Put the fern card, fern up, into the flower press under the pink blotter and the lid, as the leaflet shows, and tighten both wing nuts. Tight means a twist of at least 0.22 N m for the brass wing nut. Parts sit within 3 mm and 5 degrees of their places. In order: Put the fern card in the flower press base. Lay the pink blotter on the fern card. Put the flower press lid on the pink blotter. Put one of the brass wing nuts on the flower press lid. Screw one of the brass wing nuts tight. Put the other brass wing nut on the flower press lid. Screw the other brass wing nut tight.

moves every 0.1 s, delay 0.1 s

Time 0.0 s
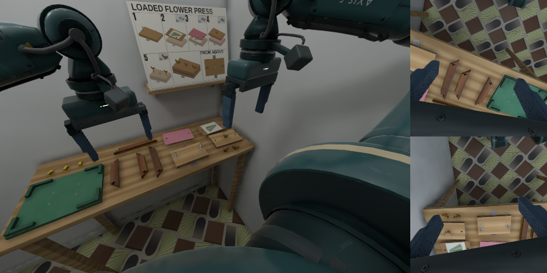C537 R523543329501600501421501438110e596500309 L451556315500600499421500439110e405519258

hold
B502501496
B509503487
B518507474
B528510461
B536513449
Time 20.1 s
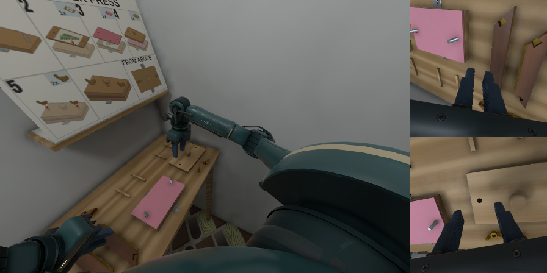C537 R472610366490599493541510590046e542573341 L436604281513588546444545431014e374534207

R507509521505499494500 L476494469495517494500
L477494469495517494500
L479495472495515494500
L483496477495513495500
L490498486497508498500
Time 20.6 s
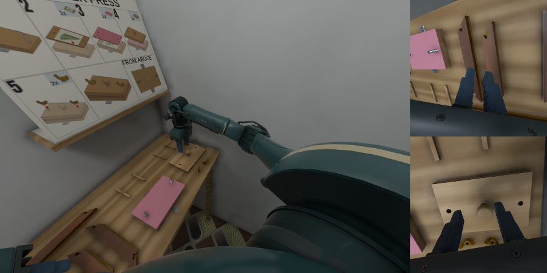C537 R475613376500600500540500592046e539571342 L424600265535588533431548445014e377534179

hold
L500500499
hold
R501501500
R506505500
R510509500
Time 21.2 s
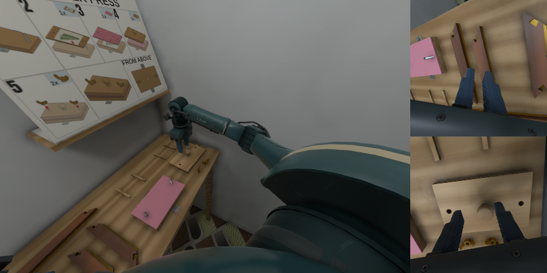C537 R475614376500600500540500592046e540571342 L421599262539588528428548449014e378535176

R510514500
R507516500
R504516500
R501513500
R500508500
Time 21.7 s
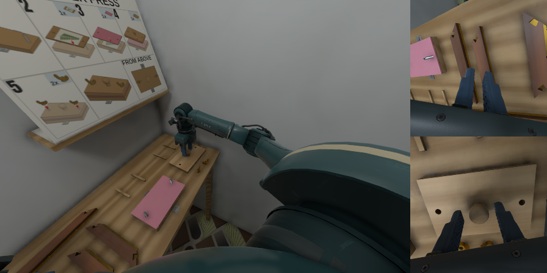C537 R479620376500600500540500592046e544573341 L421599262539588528428547449014e378535176

hold
R500500500
R500500500500500500469
hold
hold
hold
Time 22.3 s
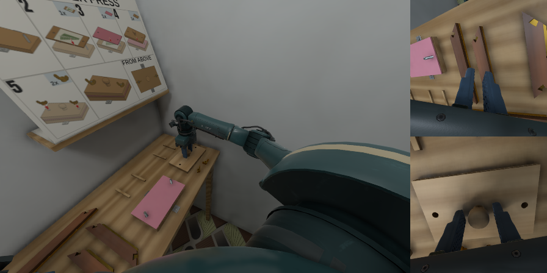C537 R479623376500600500540500592036e544574341 L421599262539588528428547449014e378535176

hold
hold
hold
hold
R500488498
R499476496
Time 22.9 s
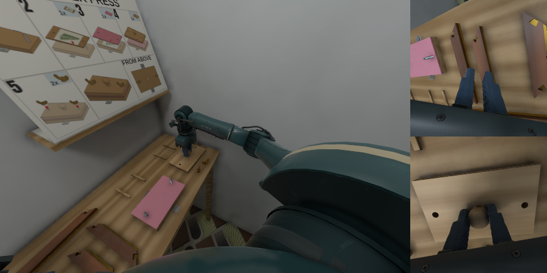C537 R479622376500600500540500592027e544574341 L421599262539588528428547449014e378535176

R497465491500498500500
R495463483500496500500e501484507
R491470472501496500500e504478509
R488482462500497500500e502478508
R485492454e497489504
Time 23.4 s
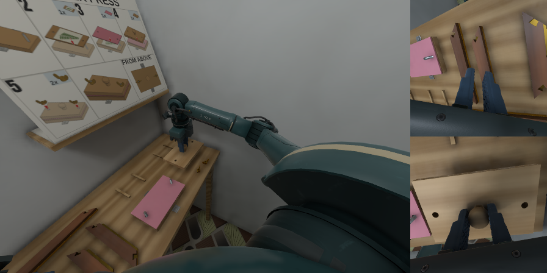C537 R476606366500600501535499594027e545567344 L421599262539588528428547449014e378535176

R483497451500499500500e491494502
R482500449500499499500e486497501
R482499449e483493502
R482499449500499500500e479496501
R483499451e477495500
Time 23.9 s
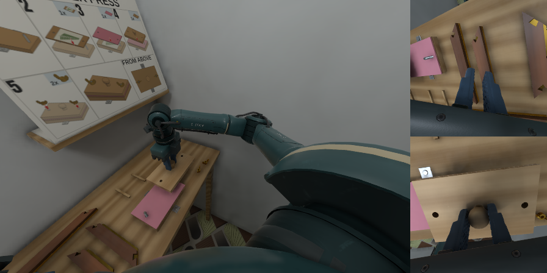C537 R467605339500600501534499594027e540562345 L421599262539588528428547449014e378535176

R484500453500499500500e475494499
R485501457e476497498
R489504470499499500500
R493505483
R497504493
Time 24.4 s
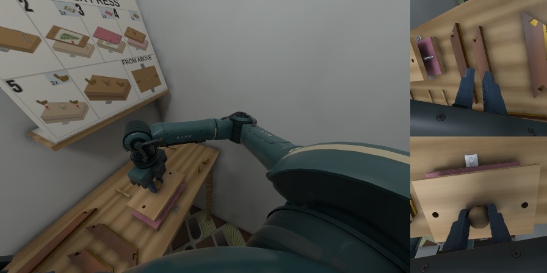C537 R459606319500600500533500595027e528561344 L421599262539588528428547449014e378535176

hold
hold
hold
R500500502
R500500503500501500500
hold
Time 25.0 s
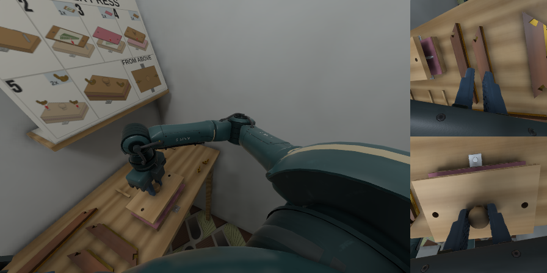C537 R459607318500600500533500595027e527562344 L421599262539588528428547449014e378535176

hold
hold
R500502500
R499504500
R499507500
R500510500
